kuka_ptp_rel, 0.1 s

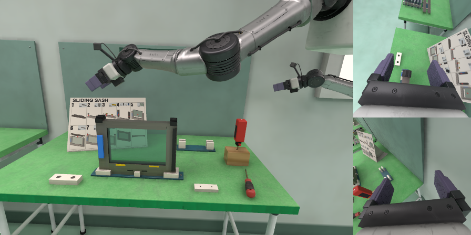R joints -20 31 -33 140 -18 -41 -148, 329 -116 366, 85 40 -34, 42 -91 0, 94. L joints 4 55 14 70 13 -50 -131, 445 825 381, 42 70 -57, 86 -51 0, 78. Torso joints 681. Base. Camera -320 907 455, 84 -48 -26, -49 -87 4

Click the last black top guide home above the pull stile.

R: PTP_REL {A1 0.02, A2 -0.04, A3 -0.02, A4 -0.06, A5 -0.02, A6 0.04, A7 0.00}
L: PTP_REL {A1 0.05, A2 0.17, A3 0.26, A4 0.34, A5 0.22, A6 -0.47, A7 -0.28}
L: GRIP(93.6)
